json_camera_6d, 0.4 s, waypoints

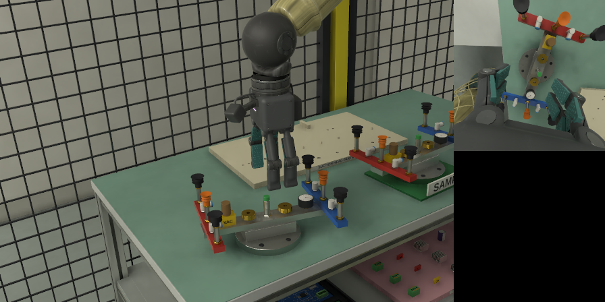R 82 34 934, 6 91 41, -25 -38 89, 80. Base. Camera 570, -7 -91 -41
{"arm": {"position": [0.082, 0.034, 0.934], "rotation": [-0.967, 0.159, -0.199, -0.247, -0.384, 0.890], "gripper": 0.080}, "base": [0.000, 0.000, 0.000]}

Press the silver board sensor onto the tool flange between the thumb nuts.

{"arm": {"position": [0.117, -0.020, 0.882], "rotation": [-0.969, 0.154, -0.193, -0.238, -0.377, 0.895], "gripper": 0.080}, "base": [0.000, 0.000, 0.000]}
